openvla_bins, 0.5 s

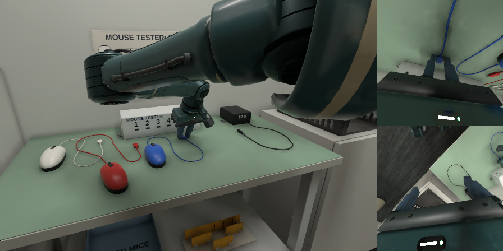R 375 -236 511, 0 93 36, -98 -6 16, 110. L -18 34 779, -20 71 67, -87 18 -46, 23. Base. Camera 327, 0 -93 -36

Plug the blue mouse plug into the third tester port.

128 128 128 128 128 128 255 128 123 126 128 128 128 0 128 128 128
